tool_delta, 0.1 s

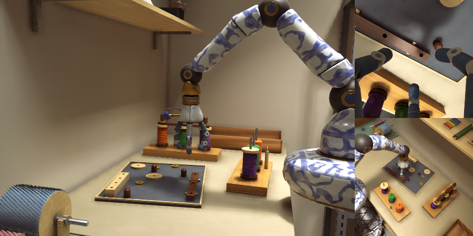R 51 279 1216, 1 100 0, 10 0 99, 68, tips 0 -42 147, 36 21 146, -37 21 147. Base. Camera 1189, 0 14 99, 100 -2 0

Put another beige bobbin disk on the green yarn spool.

R548504528500501500501t500500500i500500500m500500500 B500500500
